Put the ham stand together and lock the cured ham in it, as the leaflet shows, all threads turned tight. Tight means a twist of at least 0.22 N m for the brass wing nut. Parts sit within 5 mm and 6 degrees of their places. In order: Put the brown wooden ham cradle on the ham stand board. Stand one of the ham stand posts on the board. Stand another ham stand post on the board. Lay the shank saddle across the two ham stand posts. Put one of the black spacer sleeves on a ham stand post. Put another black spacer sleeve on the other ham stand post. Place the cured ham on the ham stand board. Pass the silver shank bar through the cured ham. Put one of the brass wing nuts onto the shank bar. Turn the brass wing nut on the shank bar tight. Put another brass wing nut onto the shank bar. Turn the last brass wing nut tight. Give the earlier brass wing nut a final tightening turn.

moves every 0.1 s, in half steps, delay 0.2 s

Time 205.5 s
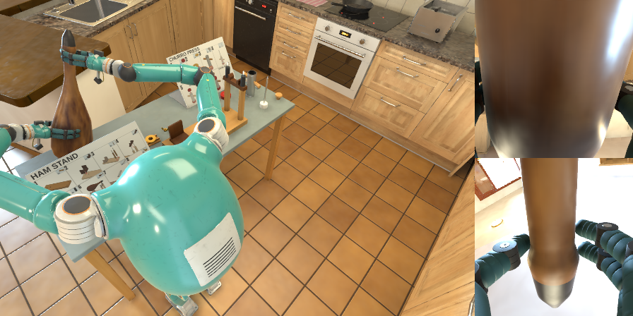C549 R343632490404482521485471406043t500469645i512527647m488531647e471656496 L321706467546550573416498554103t500557647i512438646m488437646e326657358

hold
R502502498
R504504497i500502500
R504502497i500503500m500499500
Ri500502500
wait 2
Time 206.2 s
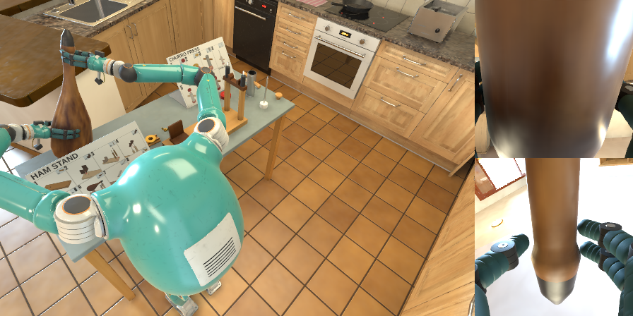C549 R344633490404482521485471406046t500468645i512530647m488533647e472657497 L321706467546550573416499554103t500557647i512438646m488437646e326657358

R497498496
hold
R497498496
hold
hold
hold
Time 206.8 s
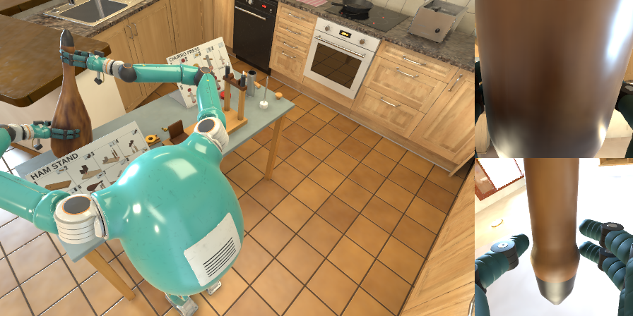C549 R344633490404482521485471406046t500468645i512531647m488532647e471656496 L321706467546550573416499554103t500557647i512438646m488437646e326657358

Rt500505500i500495500m500495500
hold
Ri500495500m500495500
Rt500499500i500495500m500501500
Rt500499500i500494500
Rt500505499i500496499m500496499
Rt500516496i500491497m500488497
Rt500520494i500488496m500485496
Rt500515496i500490497m500489498
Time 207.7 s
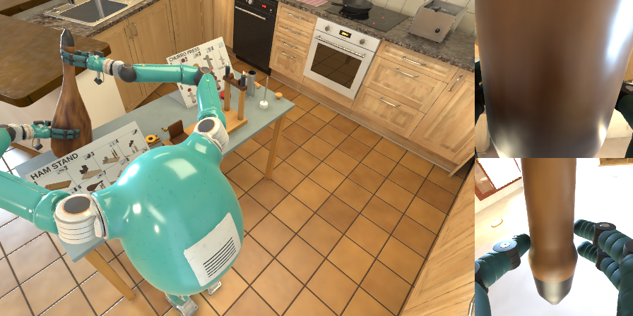C549 R344633490404482520485471406040t500470645i512525647m488530647e471656496 L321706467546550573415499553103t500557647i512438646m488437646e326657358

Rt500516495i500488496m500487497
Rt500517495i500487496
Rm500486497
Rt500518494
Ri500486496
Rm500485496
Rt500519493
Rt500520493i500485495m500484496
hold
Ri500484495
Rt500521493m500483496
hold
Rt500522492i500483495m500483495
R500496498m500482495
R502492500t500523492
R502488500 L491492491
R504482499 L491490491
R506476501 L491488491
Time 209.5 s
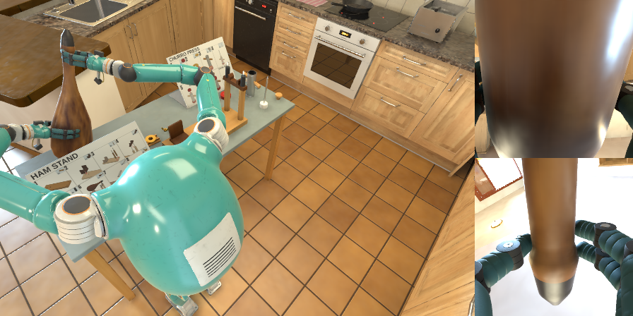C549 R343633490404482520486471406036t500473645i512525646m488528646e471656496 L321706467546550573416499554103t500557647i512438646m488437646e326657358

R508472501 L491484491
R509468503 L493482491
R510466502 L493480491502498502500
R510466502503502506500
R512466500
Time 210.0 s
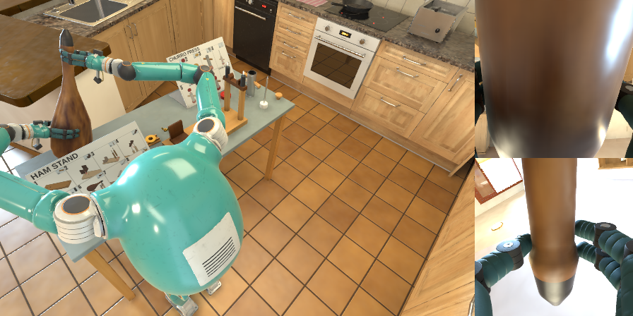C549 R343632490403484520486470406036t500473645i512525646m488528646e472655496 L321706467546551573416499554103t500558647i512438646m488437646e326657358

hold
L495480493
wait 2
R513458504 L495476493
R515448504 L495468493
R515436504 L494456491
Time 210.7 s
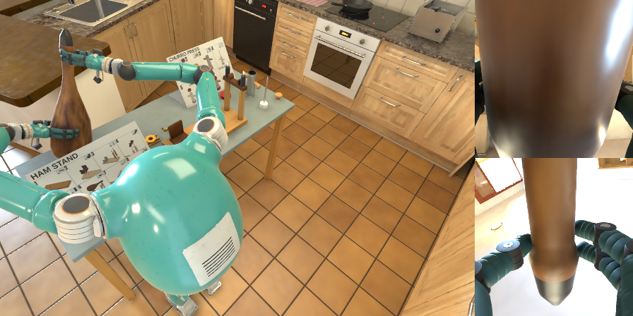C549 R343632490403484520486471406036t500473645i512525646m488528646e472655496 L321705467546551573416499554103t500557647i512438646m488437646e326656358

R515430504 L493448491
R513418504e503450491 L493438491
R513406504501502506500 L494428491
R513400504 L496420488502496500500
R513400504501502504500 L496420488
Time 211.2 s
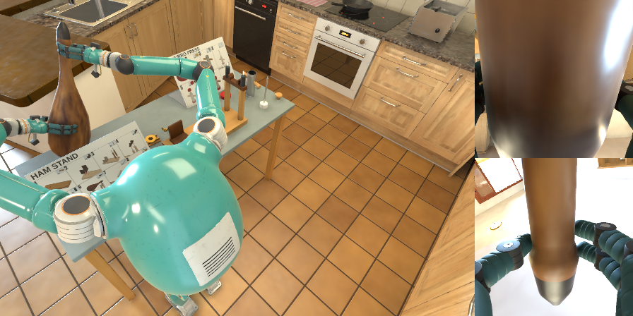C549 R342625490403484519486471405036t500473645i512525646m488528646e472648495 L321698467546551573416499554103t500558647i512438646m488437646e326652357

R513400504501500504500 L496422488502496500500e504458489
R513400506 L496420488502496498500e506458489
R513400506501500504500 L498422488502496498500e506462489
R513398504 L498420488
R513398504501500504500 L498420488502496500500
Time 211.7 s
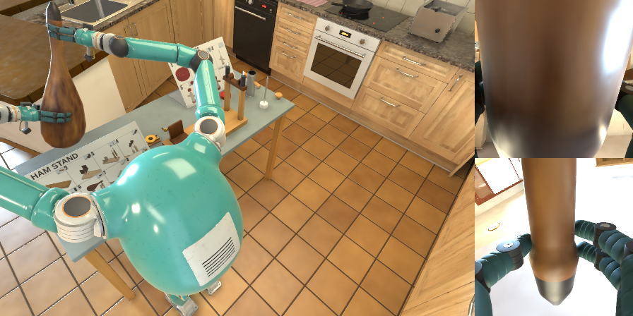C549 R341608491403485518487470406036t500473645i512525646m488528646e471635492 L321682466545551573414501552103t500558647i512438646m488437646e328643355

R513400504501500504500 L498422488502496498500
R516408501 L498430488
R517420503501500506500 L498442488
R517440503 L496462490502496500500
L496476490
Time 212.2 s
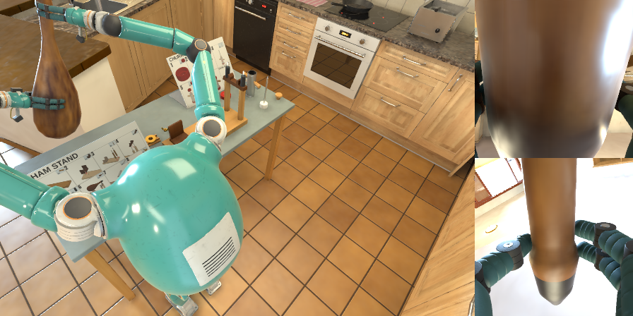C549 R340592492402488516488470405036t500473645i512525646m488528646e470621485 L322666466545551574414503550103t500558647i512438646m488437646e330635355

R518462501
hold
hold
B499498499
B496494497
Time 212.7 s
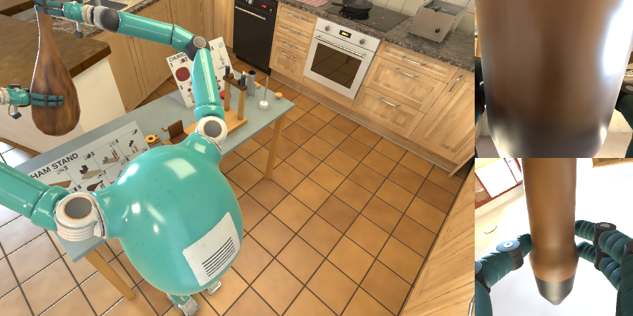C549 R339590492402488516488470405036t500473645i512525646m488528646e469618483 L322663466544551574413503549103t500558647i512438646m488437646e330634355

B493490495
R527458502 B490486493
B487482492
B484478490
B482475488
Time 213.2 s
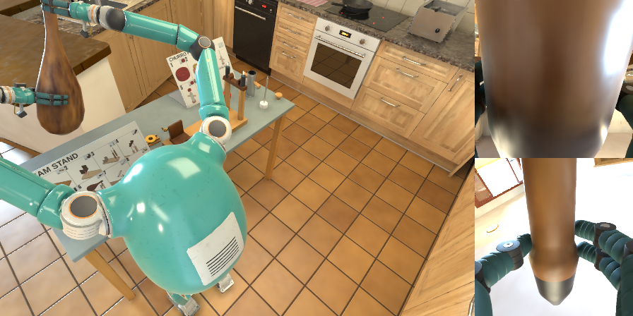C549 R347590495402488517487470406036t500473645i512525646m488528646e479618484 L329663470545550573414503551103t500558647i512439646m488438647e337634359

B480472487
B479470486
B477467485
B475466484
B474464483
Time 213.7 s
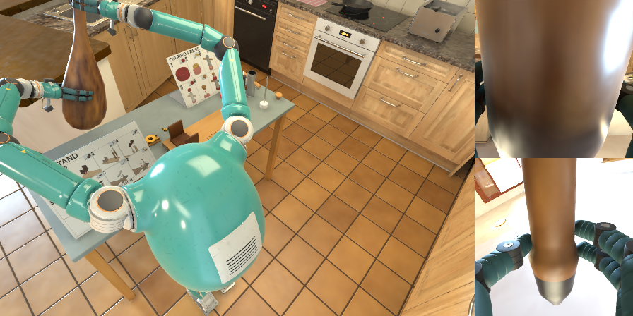C549 R372590503403488522482470406036t500473645i512525646m488528646e504618486 L353663479549550571417503555103t500558647i512439646m488438647e357634368

B474463483
B473463483
B473463482
B474463482
B474464483
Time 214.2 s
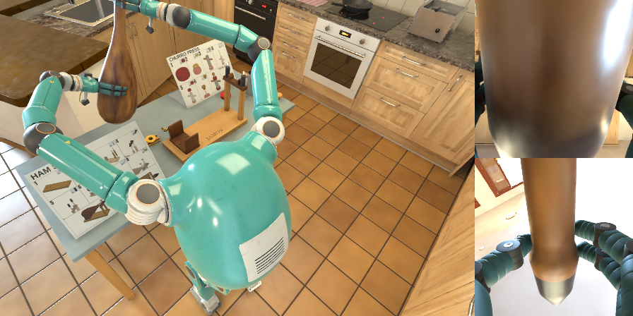C549 R406590513405488528476470408036t500473645i512525646m488528646e537618487 L385663489553551568420503560103t500558647i512439646m488438647e382634379

B475466484
B476467485
B479470486
B480472487
B482475488
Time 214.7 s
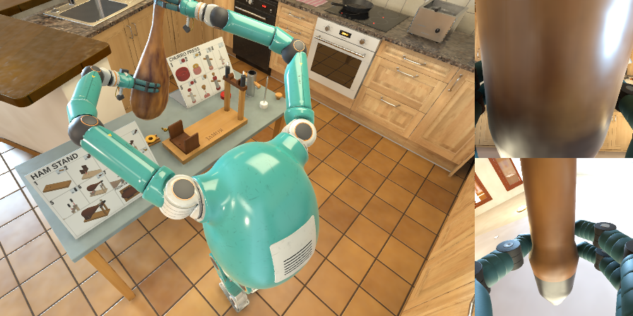C549 R439589519407488534471470409036t500473645i512525646m488528646e567618485 L417663497558551564424503565103t500558647i512438646m488438647e405634387

B485478490
B487482491
B490486493
B493490495
B496494497
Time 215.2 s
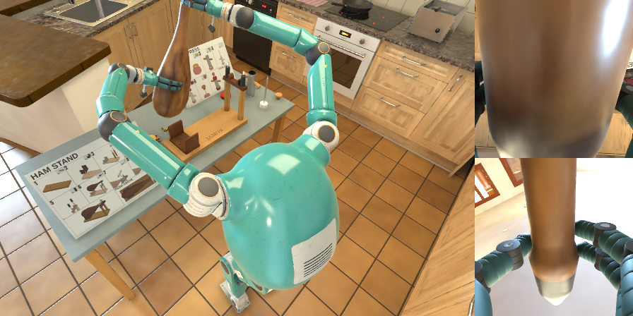C549 R460589522408488538467470411036t500473645i512525646m488528646e585618483 L437663501560551562427503568103t500558647i512439646m488438647e420634391

hold
hold
R501496492500500500500 L501496492500500500500
R501496484 L502496486
R504488477 L501488478
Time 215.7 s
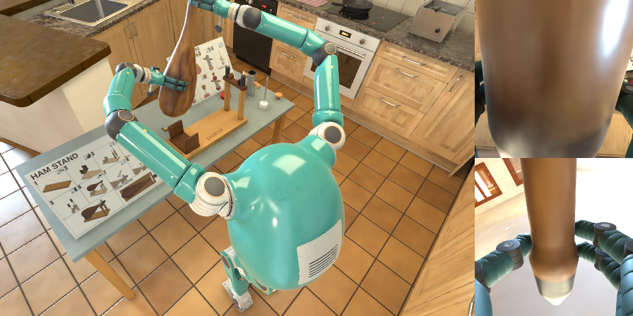C549 R463590523409488539466470411036t500473645i512525646m488528646e587618483 L440663502561551561428503569103t500558647i512439646m488438647e422634392

R511466468 L493470467
R510452458 L487476455
R505452453 L493500453t500481497i500517499m500516499
R500454449 L491502453t500487497i500514498m500514498
R497458444 L490498451t500520500i500501499m500500499
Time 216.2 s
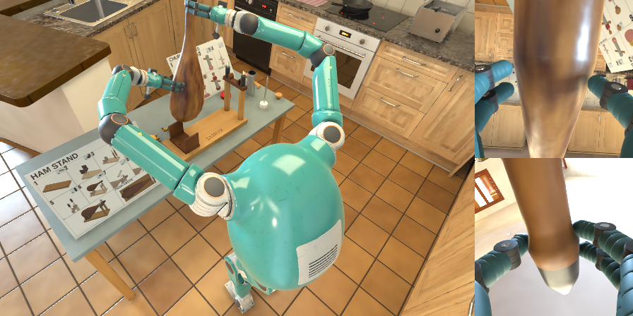C549 R461595517408492539465469411041t500469646i512525646m488529647e587620484 L439663496561550562427503569064t500538647i512456648m488456648e419633386

R500508512t500515494i500487496m500488497 L504502510t500516501i500505500m500504500
R504506536500500498500t500508498i500490498m500491498 Lt500506500i500505500m500505500
Rm500492499 Lt500499499i500505500m500505500
Rt500505499i500493498m500493499 Lt500496500i500505500m500506500
Rt500507498i500492497m500493498 Lt500495500i500505500m500506500
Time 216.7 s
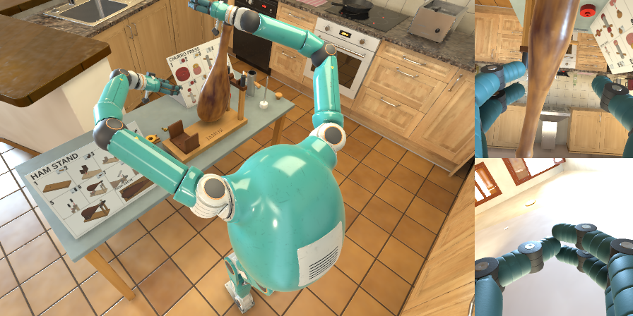C549 R462589514409488539466470411000t500498637i512506641m488507641e587619484 L439664493561551561428504569060t500544646i512468647m488466647e418633383

R501506494t500508498i500492498m500493498 Li500505500
Rt500488507i500508505m500507505 Lt500495500i500505500m500506500
Rt500493506i500503504m500504504 Lt500495500i500505500m500506500
Rt500495505i500501503m500502503 Lt500495500i500505500m500506500
Ri500497501m500498501 Lt500494500i500505500m500506500
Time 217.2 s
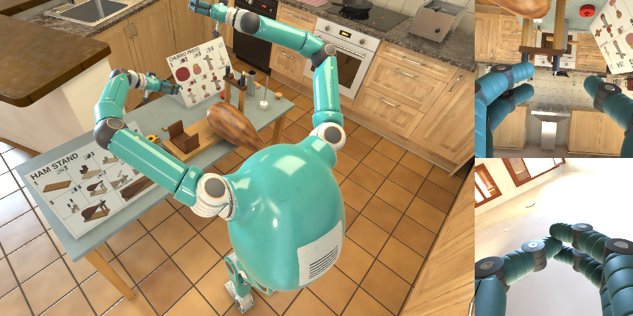C549 R462591514409489539466470411000t500498640i512505644m488506643e587620484 L439664493561551561428504569045t500537646i512475647m488474647e418633383

Rt500503501i500496500m500496500 Lt500494500i500505500m500506500
Rt500501500i500499500m500498500 L500496500t500494500i500505500m500506500
Rt500509496i500492497m500493497 Lt500494500i500505500m500506500
Rt500517491i500486493m500487494 Lt500494500i500505500m500506500
Rt500521488i500482491m500484492 Lt500494500i500505500m500506500
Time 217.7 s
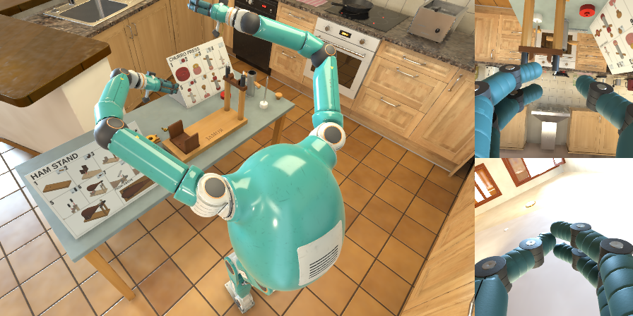C549 R462590514409489539466470411000t500494645i512505647m488506646e587620484 L439663493561551561428503569027t500528646i512483647m488484647e418633383

Rt500515491i500487493m500488494 Lt500494500i500505500m500506500
Rt500509495i500492496m500494497 Lt500494500i500505500m500506500
Rt500501499i500498499m500499500 Lt500494500i500505500m500506500
Rt500498501i500501501m500502501 Lt500494500i500505500
Lt500494500i500505500
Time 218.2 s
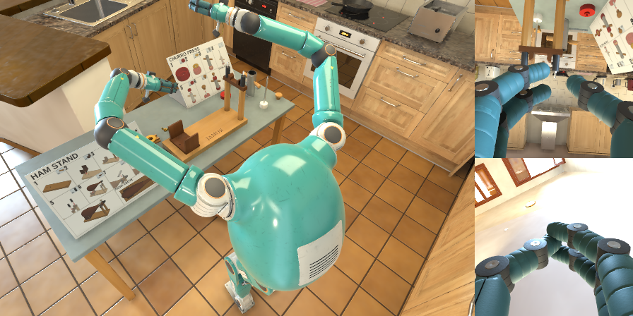C549 R462590514409489539466470411000t500498643i512502645m488503645e587620484 L439663493561551561428503569012t500520646i512489647m488491647e418633383

Lt500494500i500504500
Ri500499499 Lt500494500
Lt500494500
Lt500496499i500501499m500501499
Lt500491496i500507497m500507497
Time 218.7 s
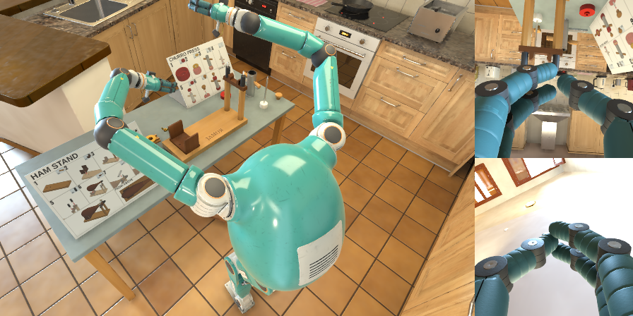C549 R462590514409489539466470411000t500495644i512504646m488505646e587620484 L439663493561551561428503569000t500510646i512495647m488495647e418633383

L515506490492496501500t500500499i500499500m500499500
Rm500499500 L536518474479490505500t500531507i500475506m500469507
L558530458465484508500t500559504i500438504m500439504
L576540445451480510500t500557501i500444502m500438499
L584546440445478513500t500541494i500461497m500457494e548420498
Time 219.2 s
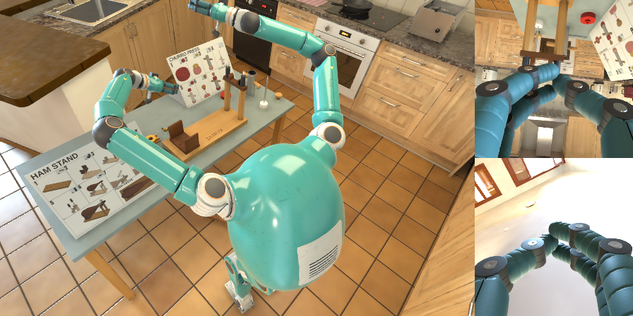C549 R462590514409489539466470411000t500495644i512504646m488505646e587620484 L444666489556558558424509564020t500521650i512485650m488483651e419626379

L586548440445478513500t500521495i500476494m500478494e551432512
L586550440443476513500t500510497e546454523
L584548440443476513500e544470536
L582550441443476511500t500501499e544482546
L584546442443478511500e551484555
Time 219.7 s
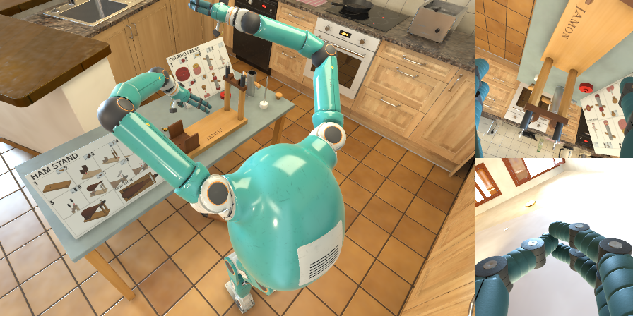C549 R462590514409488539466470411000t500495644i512504646m488504646e587620484 L464679474540585535412525540126t500574646i512430648m488428647e429613381

L584550442443478511500e559490564
L586550440443476513500e557502568
L584552440445476513500
L582552443445478511500
L575546448451480510500
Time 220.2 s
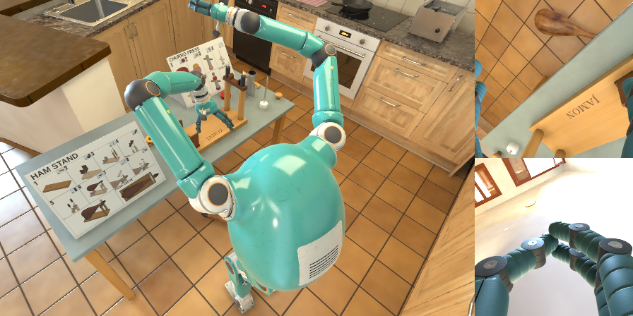C549 R462590514409488539466470411000t500495644i512504646m488504646e587619484 L489695455525596489403525500126t500575646i512426647m488427647e446610401

L560536458461482508500
L538524474474488504500
L515510490
hold
hold
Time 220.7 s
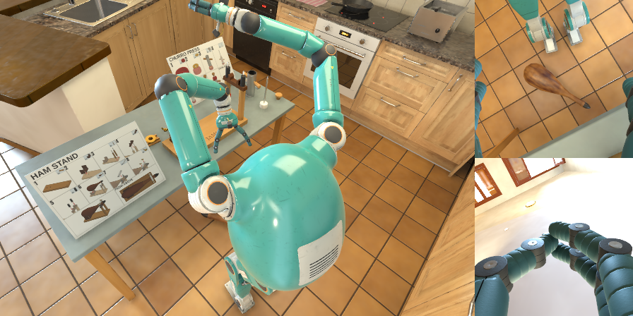C549 R462590514409488539466470411000t500495644i512504646m488504646e587619484 L505705444523589460404515478126t500575646i512426647m488427647e457615412

L500500500
hold
Rt500501500i500498500
hold
hold
Rt500502499i500498499
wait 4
Rt500501499
hold
L498502500
Rt500501500
L500500500 B500500499
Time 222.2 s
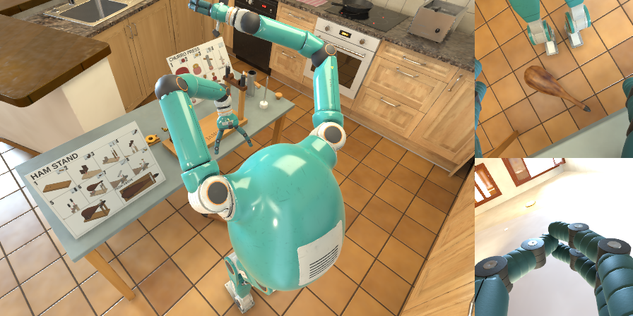C549 R462590514409488539466470411000t500496644i512503646m488504646e587619484 L505705444523589460404515478126t500575646i512426647m488427647e457615412

B497499494
B493498485
B488497475
B483496465
Ri500499499 B479495455
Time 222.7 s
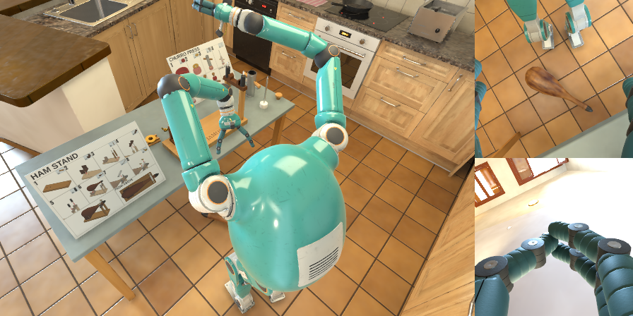C549 R467590515410489542463470412000t500495645i512503646m488504646e590619482 L508705444522589459403515481126t500575646i512426647m488427647e459615413

B476494447
B472493440
B469492434
B467492429
B465492424
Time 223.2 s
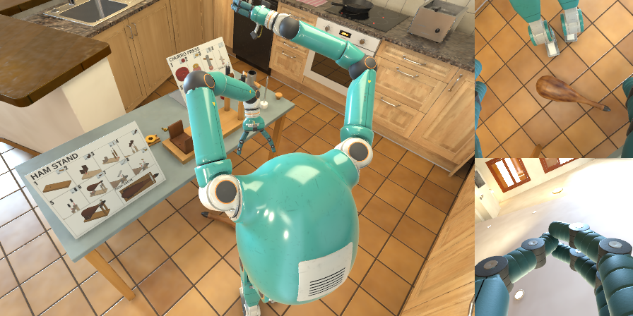C549 R507590518420489558447470421000t500496645i512504646m488504646e618619464 L533705440514589456401515500126t500575646i512426647m488427647e477615419

B463492422
B463492421
B463492422
L498500500500500500500 B464492423
B465492426
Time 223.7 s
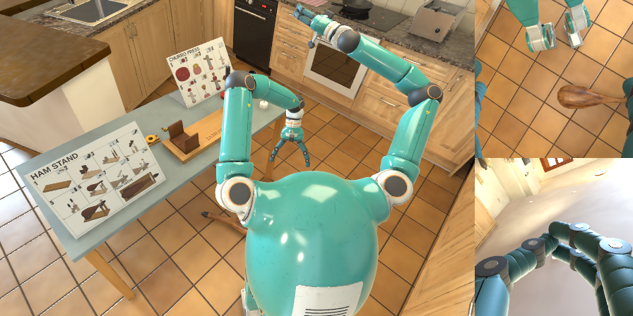C549 R565590507440488579426470440000t500496645i512504646m488504646e656620424 L568705425500589454405515529126t500575646i512426647m488427647e507615422

B468493430
B470493435
B472494441
B476494448
L500500500 B480495457
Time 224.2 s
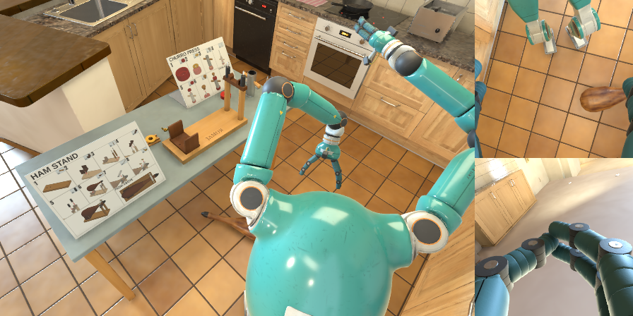C549 R614590483463488592413470462000t500496645i512504646m488504646e679619377 L594705403487589455417515553126t500575646i512426647m488427647e535615416

B485496466
B489497476
B493498485
hold
hold
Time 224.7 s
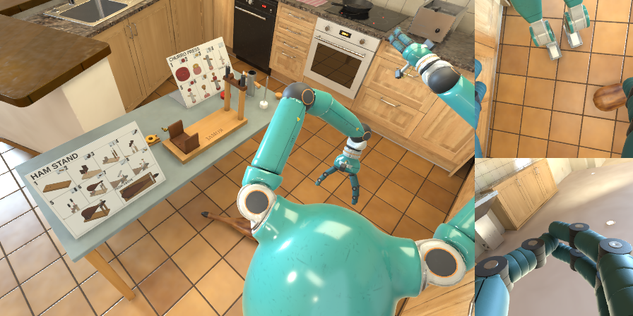C549 R635590465476488597408470474000t500496645i512504646m488504646e686619347 L605705389481589458425515564126t500575646i512426647m488427647e551615409

hold
hold
hold
L480516515501486496500t500498500i500501500m500501500
L457536535502470490500t500490500i500510500m500510500
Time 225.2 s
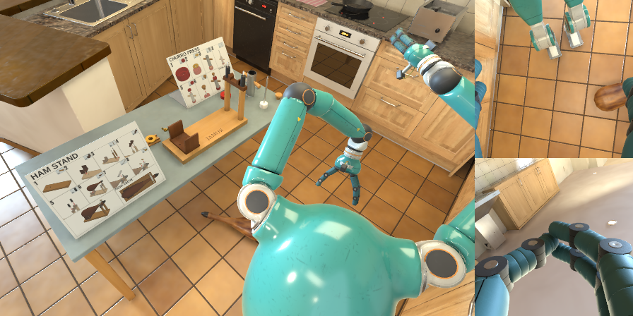C549 R635590465477488597408470474000t500496645i512504646m488504646e686619347 L605705389481589458425515564126t500575646i512426647m488427647e551615409

L437550552504458485500t500488500i500511500m500511500
L427558562507450483500t500489499i500510499m500510499e385512538
L421564565507446481500t500492499i500509499m500510499e372524536
L421566565505446481500t500494499i500510499m500510499e367540531
L421566565507446481500t500494500i500511500m500511500e364552521
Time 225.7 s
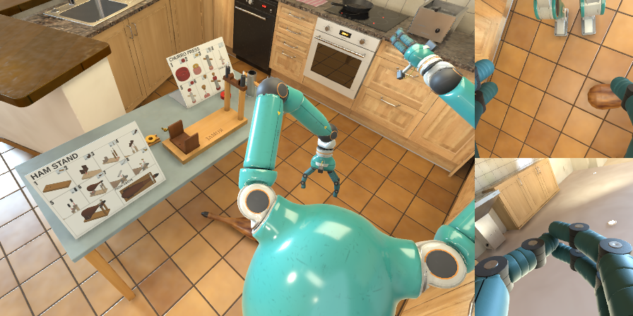C549 R635590465477488597408470474000t500496645i512504646m488504646e686619347 L589718403511591460408525531103t500561645i512440647m488440647e524618417

L421564563507446481500t500494500i500512500m500512500e369550506
L421564563507446481500t500493500i500510500m500506500e392546495
L423566563507446483500t500492500i500505500m500505500e407544488
L425564562507446483500t500492500i500504500m500504500
L425564562505446481500t500502500i500502500m500502500
